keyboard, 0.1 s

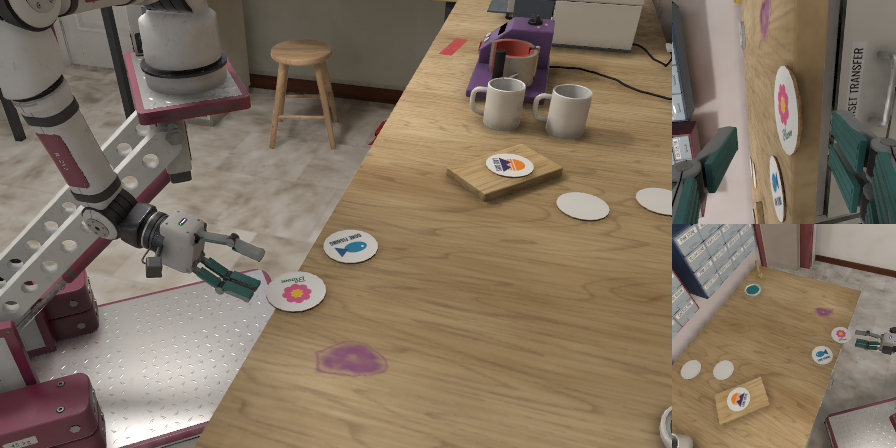R -145 605 736, 92 26 -30, -25 97 8, 68. Camera 630, -1 58 82, 100 2 0

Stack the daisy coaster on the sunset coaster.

> d6 s2
